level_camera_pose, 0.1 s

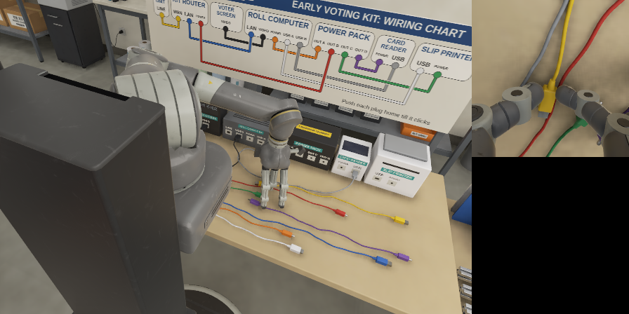R 155 752 732, -5 100 1, 14 2 -99, 11, tips 0 -19 175, 30 97 175, 0 15 177, -30 98 175. Base. Camera 775, 4 66 75, 100 -6 0
R539688433495600501514502401011t500500500i500500500m500500500r500500500 B500500500

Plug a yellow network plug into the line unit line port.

R539689433495600501514502401000t500510497i500498501m500485494r500497502
